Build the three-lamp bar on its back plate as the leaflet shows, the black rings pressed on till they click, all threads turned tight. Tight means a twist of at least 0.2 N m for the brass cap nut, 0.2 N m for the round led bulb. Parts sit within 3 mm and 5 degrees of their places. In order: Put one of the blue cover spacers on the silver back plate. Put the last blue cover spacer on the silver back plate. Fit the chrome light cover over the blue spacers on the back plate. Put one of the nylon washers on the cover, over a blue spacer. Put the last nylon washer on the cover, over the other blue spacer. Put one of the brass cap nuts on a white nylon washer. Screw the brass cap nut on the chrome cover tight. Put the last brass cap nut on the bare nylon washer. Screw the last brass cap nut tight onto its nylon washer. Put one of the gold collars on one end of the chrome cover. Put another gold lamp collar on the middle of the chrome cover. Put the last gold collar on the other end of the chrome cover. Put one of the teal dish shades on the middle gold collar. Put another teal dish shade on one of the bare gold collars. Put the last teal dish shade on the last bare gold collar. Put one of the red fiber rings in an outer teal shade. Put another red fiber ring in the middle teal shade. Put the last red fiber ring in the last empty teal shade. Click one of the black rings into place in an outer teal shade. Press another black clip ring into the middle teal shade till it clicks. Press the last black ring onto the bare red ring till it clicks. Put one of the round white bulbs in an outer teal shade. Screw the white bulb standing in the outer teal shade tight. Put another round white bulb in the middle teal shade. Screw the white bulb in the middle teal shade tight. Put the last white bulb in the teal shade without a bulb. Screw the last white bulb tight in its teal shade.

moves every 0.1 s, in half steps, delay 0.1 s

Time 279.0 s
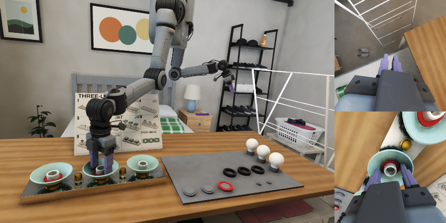C515 R448598398500600500413500549058e487523478 L629547602549587501471517406014e519523631

R504464501
R510456501
R533464501500496500500
R563482499500492500500
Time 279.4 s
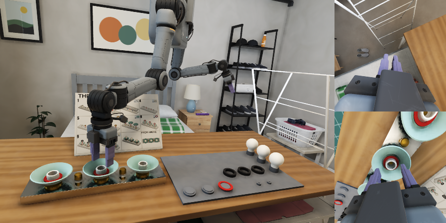C515 R449591399500600500413500549058e489523479 L629547602549587501471517406014e519523631

R595498502500488500500
R613502503500484500500
R622504503501484498500
R624506501501484498500
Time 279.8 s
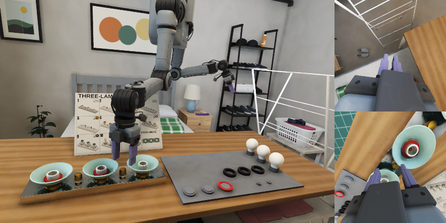C515 R472589399500600500408500540058e494524485 L629547602549587501471517406014e519523631

R624506501500484500500
R624506503500484500500
R624508503501484498500
R624510501501482498500
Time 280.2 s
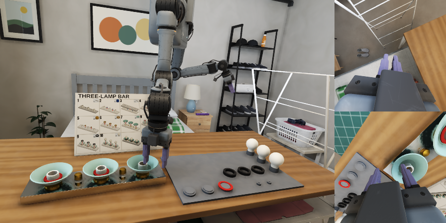C515 R499590399500600500404500528058e496525489 L629547602549587501471517406014e519523631

R624512501500482500500
R622514503500484500500
R622516503501484498500
R624518503499484498500
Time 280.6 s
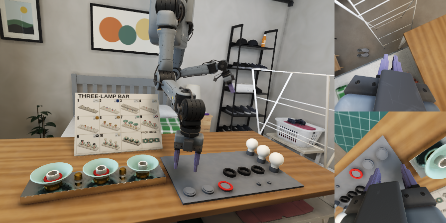C515 R526593400499600500401499516058e499524486 L629547602549587501471517406014e519523631

R624518503499484498500
R619520504500484500500
R603520502500486500500e538488459
R581520500501490498500e532488465
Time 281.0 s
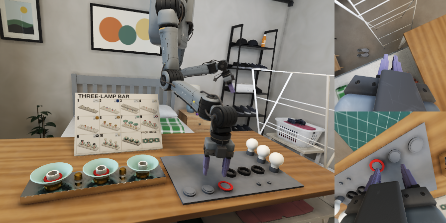C515 R553597401500600500400500503058e507523478 L629547602549587501471517406014e519523631

R548522501501494498500e525490478
R520526502
R504522501
R500510500
